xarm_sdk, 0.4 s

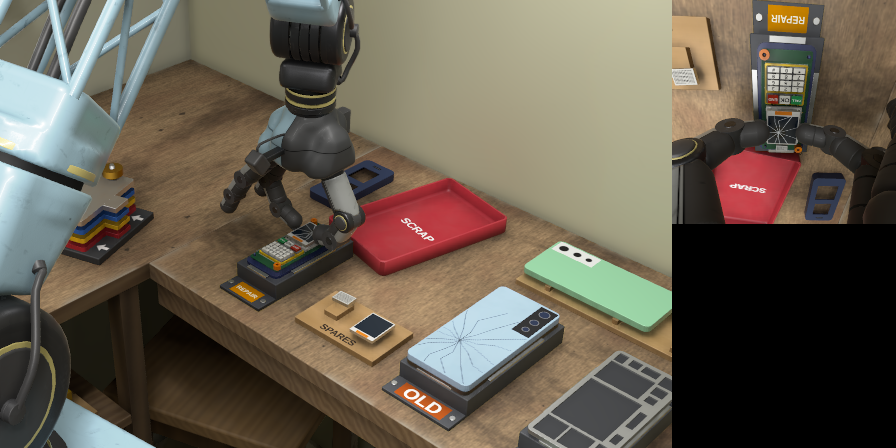R 692 149 45, 0 2 -100, 15 99 2, 26, tips 0 -27 158, 30 112 167, 0 22 160, -30 112 167. Camera -268 -545 806, 70 47 -53, 57 -82 2
arm.set_servo_cartesian([691.6, 149.4, 45.1, 178.8, -0.3, 171.4])
arm.set_gripper_position(145)
arm.move_thumb(0.0, -27.0, 158.1)
arm.move_index(30.3, 111.9, 166.5)
arm.move_middle(0.0, 22.3, 160.1)
arm.move_ring(-30.3, 112.2, 166.5)

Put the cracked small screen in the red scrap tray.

arm.set_servo_cartesian([691.3, 148.8, 58.8, 178.8, -0.3, 171.4])
arm.set_gripper_position(62)
arm.move_thumb(0.0, -24.8, 157.1)
arm.move_index(30.3, 110.6, 167.3)
arm.move_middle(0.0, 19.3, 158.9)
arm.move_ring(-30.3, 112.2, 166.1)
